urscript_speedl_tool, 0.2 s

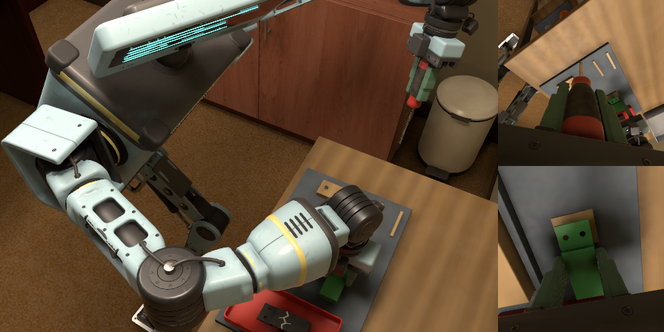R 168 925 494, 1 100 1, 88 0 -48, 35. L 335 733 798, -17 94 -30, 28 -25 -93, 29. Base. Camera 1821, 0 77 64, 100 0 0

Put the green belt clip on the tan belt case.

speedl(in_tool([0.007, -0.020, -0.090, 0.00, 0.00, 0.00]), a=5) # right
rq_move(255) # right
speedl(in_tool([0.000, 0.000, 0.000, 0.00, 0.00, 0.00]), a=5) # left
rq_move(255) # left
set_base([0.000, 0.000, 0.00])
